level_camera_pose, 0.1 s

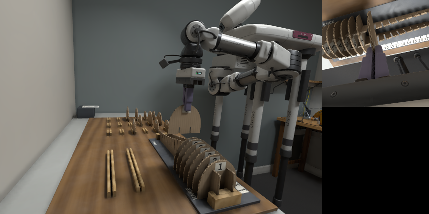R 88 77 522, -1 100 0, -29 -1 96, 3. Base. Camera 286, 1 16 99, 100 -5 0
R522519380499600500471499596003 B500500500

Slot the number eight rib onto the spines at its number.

R526521377500600500469500595000
